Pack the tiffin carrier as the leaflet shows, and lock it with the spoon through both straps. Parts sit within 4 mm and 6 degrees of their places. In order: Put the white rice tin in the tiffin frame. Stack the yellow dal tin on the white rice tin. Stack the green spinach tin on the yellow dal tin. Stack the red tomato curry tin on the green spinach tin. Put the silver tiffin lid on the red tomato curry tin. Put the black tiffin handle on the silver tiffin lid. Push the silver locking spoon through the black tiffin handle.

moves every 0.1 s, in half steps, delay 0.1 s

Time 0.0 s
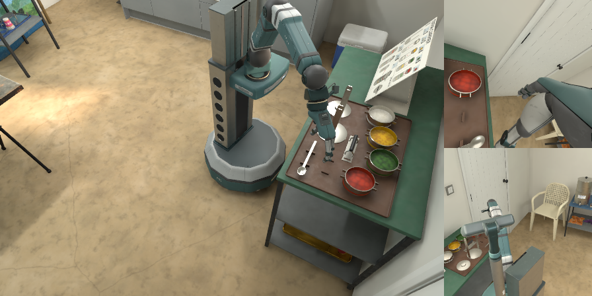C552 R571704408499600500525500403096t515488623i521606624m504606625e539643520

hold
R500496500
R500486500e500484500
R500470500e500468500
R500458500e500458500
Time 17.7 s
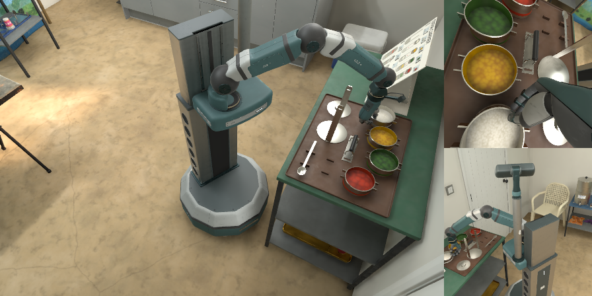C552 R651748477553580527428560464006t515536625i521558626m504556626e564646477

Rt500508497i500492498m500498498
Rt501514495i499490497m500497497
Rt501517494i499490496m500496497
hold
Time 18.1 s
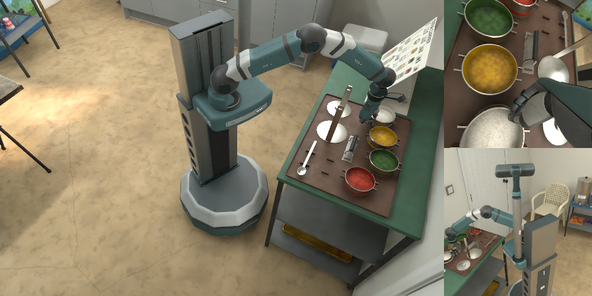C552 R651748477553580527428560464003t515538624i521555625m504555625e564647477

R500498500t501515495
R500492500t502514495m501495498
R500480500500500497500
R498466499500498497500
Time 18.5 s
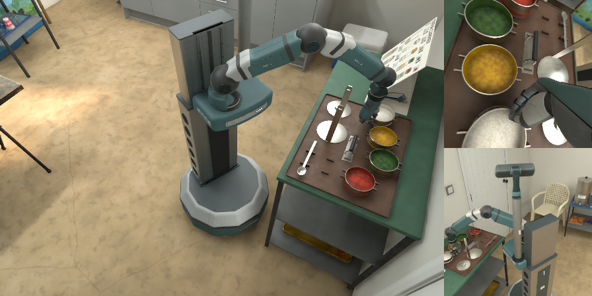C552 R651745477554580527429560464001t515539624i521555625m505556625e563646477

R497456495500490500500
R494448488500480500500
R494454482500470497500
R494462479500464497500
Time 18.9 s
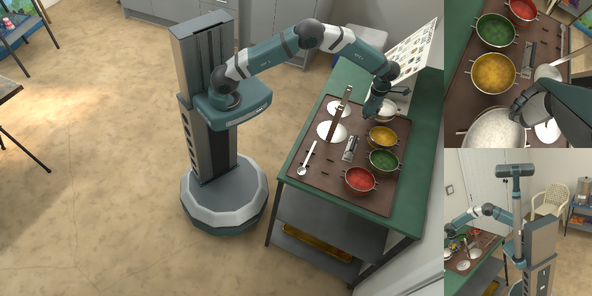C552 R650737475549580534435560454001t515539624i521555625m505556625e560640476

R495468481500464500500
R497468482500462500500
R497468482500462500500
R498466483501464498500
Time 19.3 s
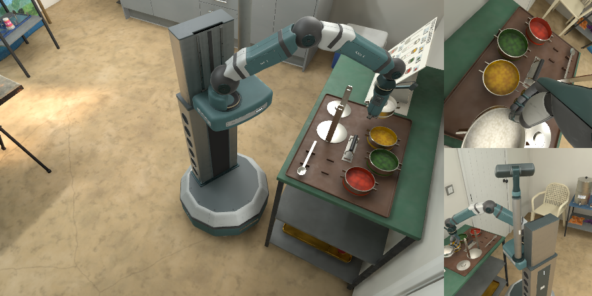C552 R648730471537580547450560438001t515539624i521555625m505556625e558638473

R500468484500464497500
R499468486501462498500
R500466487500462500500
R502468488500462500500
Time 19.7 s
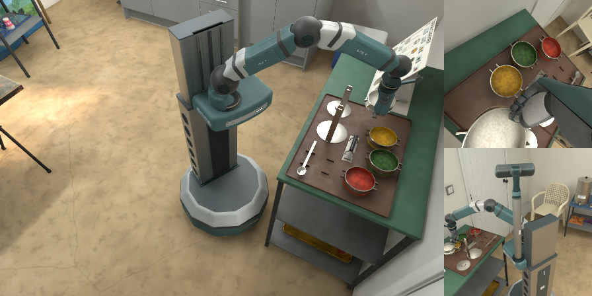C552 R648722468521580557473560425001t515539624i521555625m505556625e557637471

R503470490501462498500
R502468491501462498500
R501466493500464500500
R502466494500464500500
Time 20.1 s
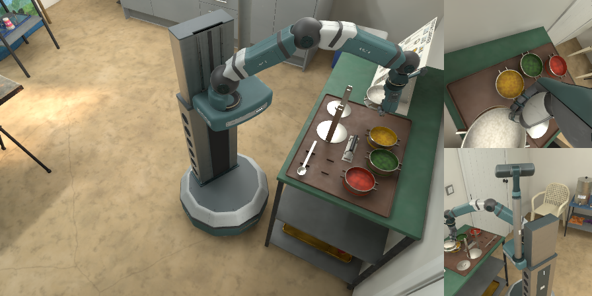C552 R648716467506580560492560420001t515539624i521555625m505556625e557637470

R503468497500462500500
R503468497500462500500
R503468500500464500500
R503468500500464500500
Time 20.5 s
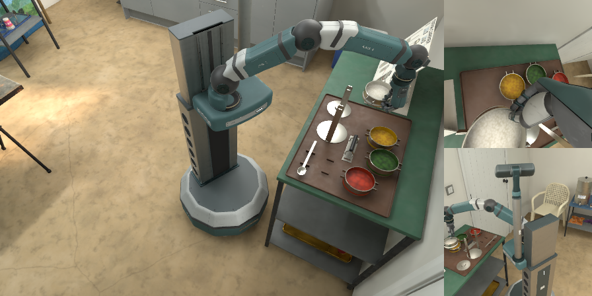C552 R648709466489580559515560422001t515539624i521555625m505556625e558639469

R502468501500462500500
R502468504500462500500t502512496i499490497
R501468506500462500500
R499468507500462500500
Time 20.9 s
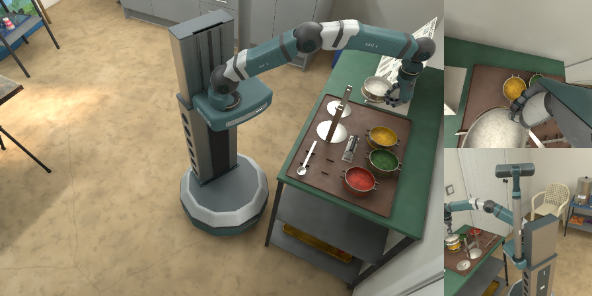C552 R648703467473580553537560429001t515539624i521554626m505556625e560641469

R498468509500462500500
R498468509500464500500
R497468510502464501500
R496468512502462501500
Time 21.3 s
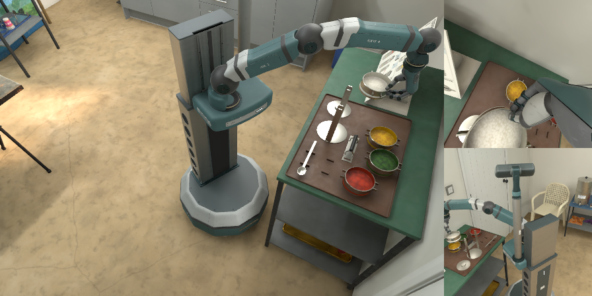C552 R647695469457580542558560445001t515539624i521554626m505556625e561643470

R496468512500462500500
R494468513500462500500
R491466514502464501500
R490468515500464503500
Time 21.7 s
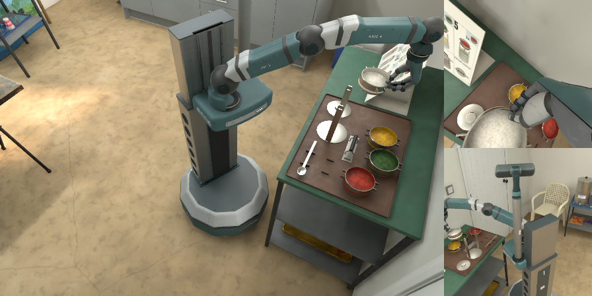C552 R645688471447580528572559463001t515538624i521554626m505556625e563645472

R489470517502462501500
R486470517500462500500
R485468516502464501500
R482470516502464501500
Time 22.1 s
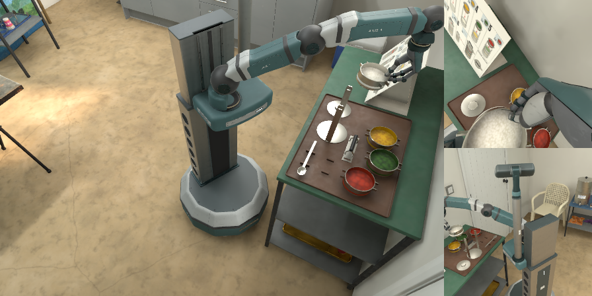C552 R643682474442581513579559482001t515538624i521554626m505556625e563646474

R481476518502462501500
R478476518502462501500
R475476515500462503500
R476480514500466503500
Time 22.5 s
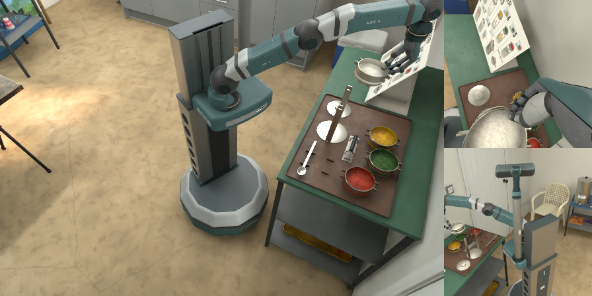C552 R638677477440580494580560508001t515538624i521554626m505556625e560641476

R484486510500480500500
R493494502500492500500
hold
R498500499500502503500
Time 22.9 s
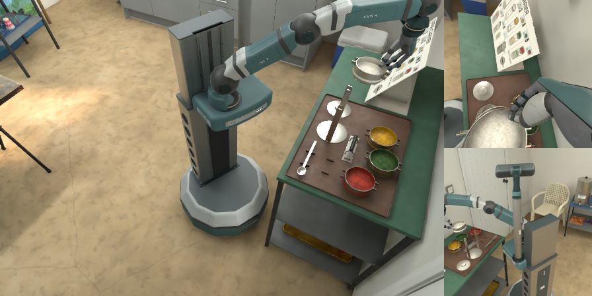C552 R637676478441580490579560513001t515538624i521554626m505556625e558638477

R497498500
hold
R497498500500496500500
R487492507499482502500
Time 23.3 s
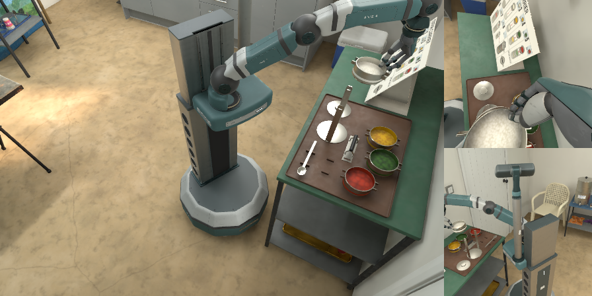C552 R636676478441580489579560515001t515538624i521554626m505556625e558638477

R471484513500470503500
R465482515499464502500
R463484514500462500500
R461486513500462500500
